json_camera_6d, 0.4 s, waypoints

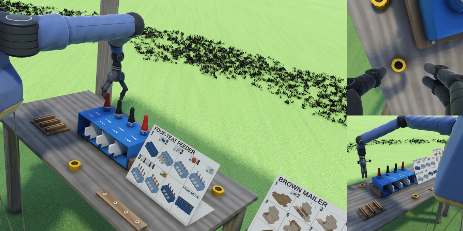R -369 -115 2287, -15 90 41, -89 6 -45, 73, tips 0 -49 177, 15 47 179, -15 47 178. Base. Camera 1093, 14 -89 -43
{"arm": {"position": [-0.369, -0.115, 2.287], "rotation": [0.429, 0.437, -0.790, -0.890, 0.056, -0.453], "gripper": 0.073, "thumb": [0.000, -0.049, 0.177], "index": [0.015, 0.047, 0.179], "middle": [-0.015, 0.047, 0.178]}, "base": [0.000, 0.000, 0.000]}

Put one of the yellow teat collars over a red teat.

{"arm": {"position": [-0.378, -0.037, 2.366], "rotation": [0.554, 0.432, -0.711, -0.820, 0.138, -0.556], "gripper": 0.074, "thumb": [0.000, -0.048, 0.177], "index": [0.015, 0.047, 0.179], "middle": [-0.015, 0.048, 0.178]}, "base": [0.000, 0.000, 0.000]}
